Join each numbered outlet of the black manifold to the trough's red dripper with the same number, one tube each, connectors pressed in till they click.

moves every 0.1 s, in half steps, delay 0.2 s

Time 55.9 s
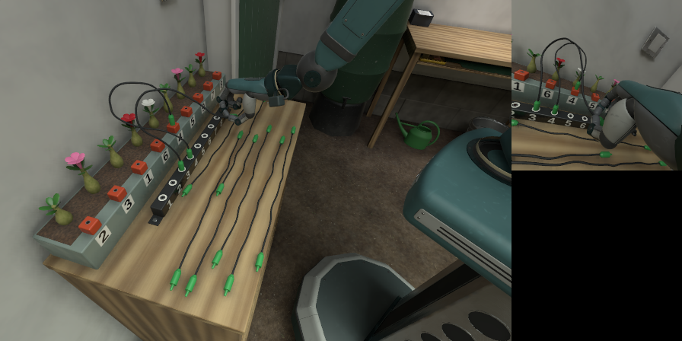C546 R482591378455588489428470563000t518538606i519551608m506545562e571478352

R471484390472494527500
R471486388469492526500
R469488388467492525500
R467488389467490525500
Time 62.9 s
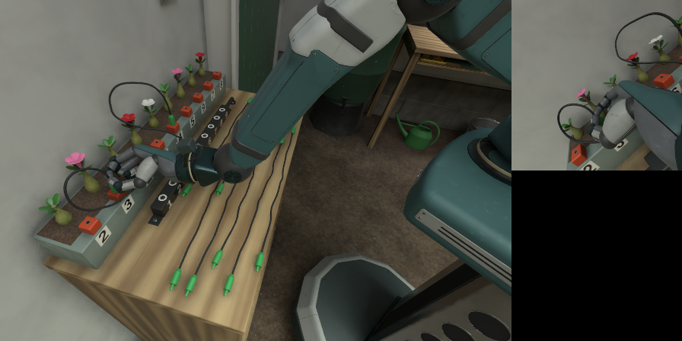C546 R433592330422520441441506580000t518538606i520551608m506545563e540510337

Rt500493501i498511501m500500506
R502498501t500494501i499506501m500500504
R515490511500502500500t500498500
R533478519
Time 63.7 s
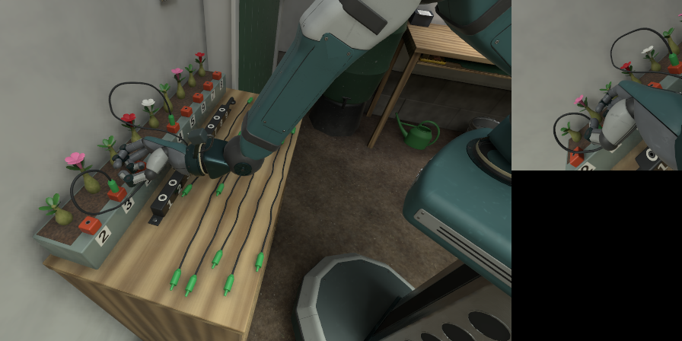C546 R441588334421522443442506582006t518531606i518562608m506543575e546500339

R608500463520488483500
R605506458525484477500
R587516458534480471500
R568526457541474465500
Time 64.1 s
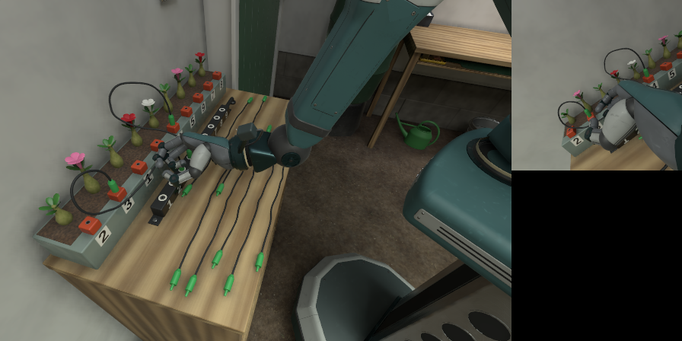C546 R463587329427536442438502579006t518531606i518562608m507543575e556488337

R554544458544470462500
R548558460544466462500
R544574460541464465500
R540584463536464469500
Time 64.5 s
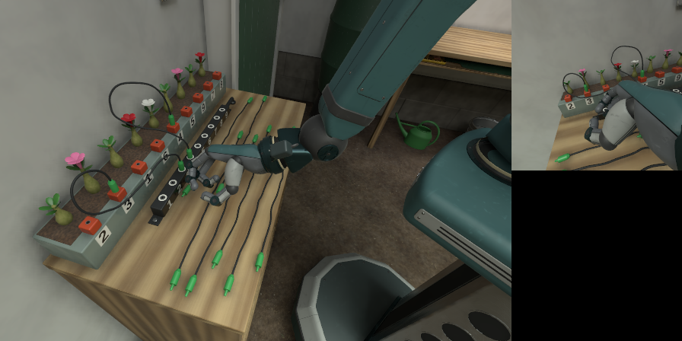C546 R478595321450568446425497566006t518531606i518562608m507543575e563482334

R526582471523474478500
R510570481512486489500
R502542489503494495500
R501516496
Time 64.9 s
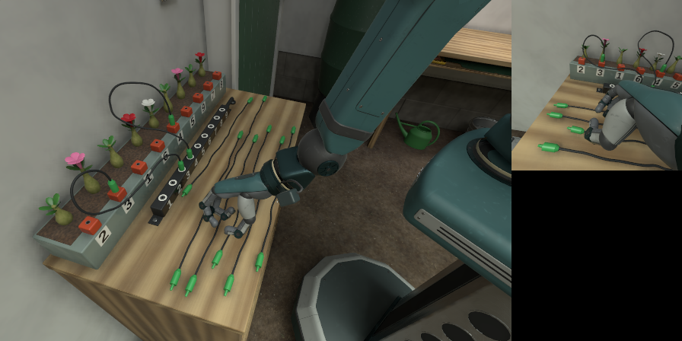C546 R486612315475586455412499548006t518531606i518562608m507543575e556488331

R502500500500500500500
hold
R498502499
R496514491500498500500
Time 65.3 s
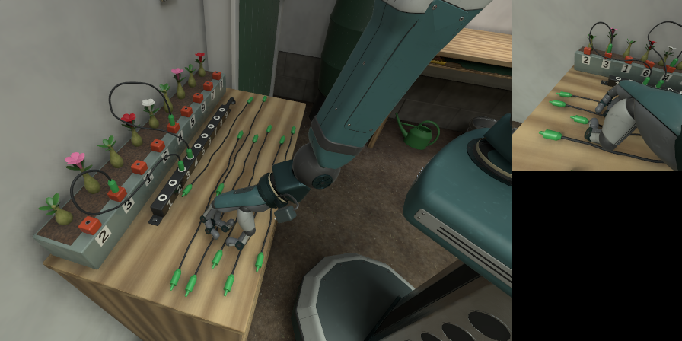C546 R486616314477587456411500546006t518531606i518562608m507543575e555489330

R494526485500496500500
R495532489
R499528494
R500516500
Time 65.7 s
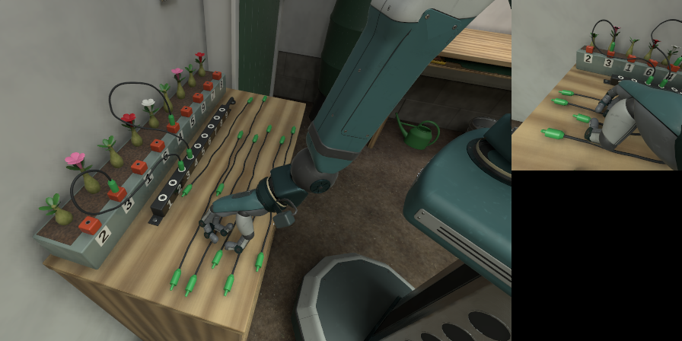C546 R485619312478587456411500545006t518531606i518562608m507543575e552493329

R500506500
hold
Rt500505500i500495500
hold
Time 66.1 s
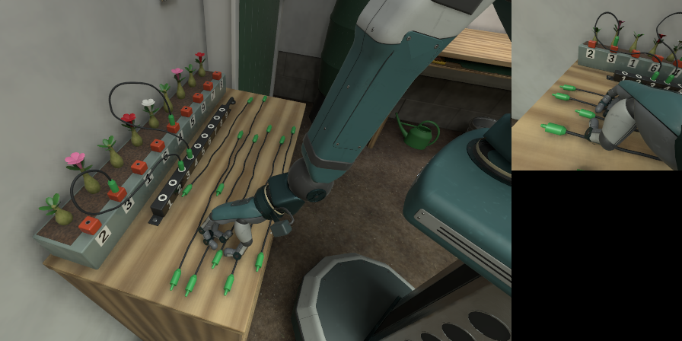C546 R485622312478587455411500545006t518531606i518562608m507543575e550494329

hold
Ri501495500
Rt500502500i501495500
Ri501495500
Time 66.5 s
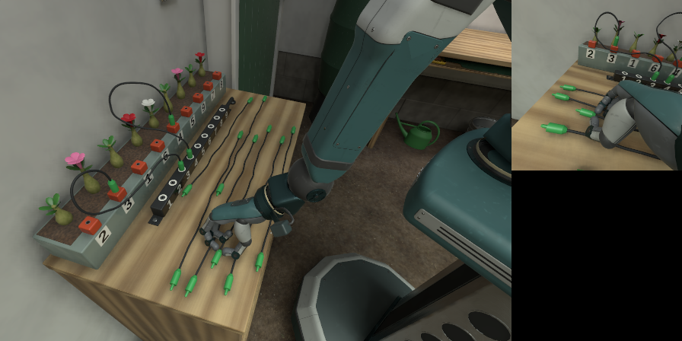C546 R485622312478587455411500545000t518535607i518558608m507543575e550494329

Rt500501498i500497498m500500499
Rt500507495i501492495m500500497
Rt501513492i502488491
Rt501510495i502491495m500500497
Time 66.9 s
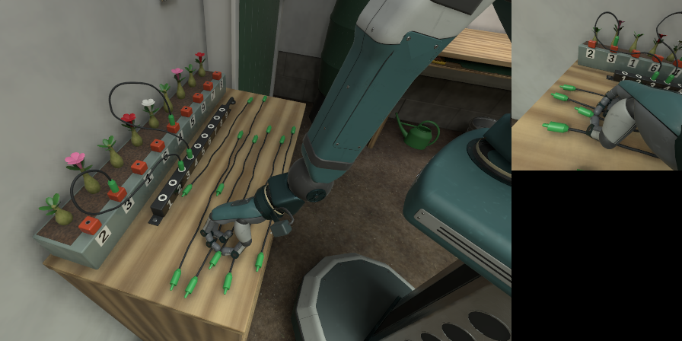C546 R485622312478587455411500545000t518536606i519554608m507543574e550494329

Rt501506497i501494497m500500497
Rt500505498i500496498m500500497
Ri501495498m500500497
Rm500500497
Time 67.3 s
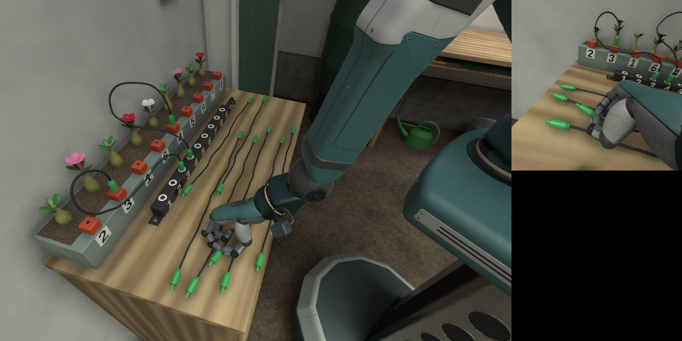C546 R485622312478587455411500545000t518538605i519552606m507543570e550495329

Rm500500497
R500496500m500500497
R500474500t501506497m500500497
R500452502502498501500
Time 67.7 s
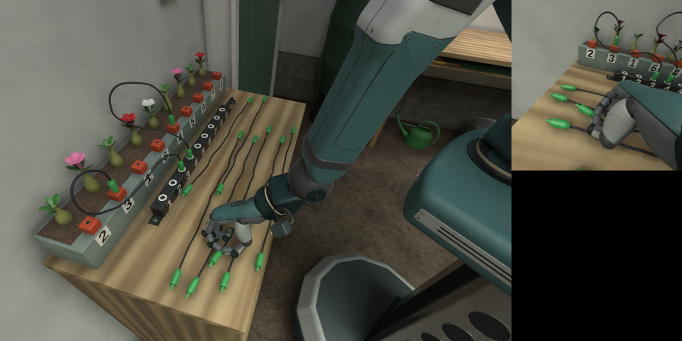C546 R485622312478587455411500545000t518538606i519552607m507543567e551494329

R497438511515488509500m500501498
R491440523529476516500
R489450531540470521500
R490460533547466524500m500501499
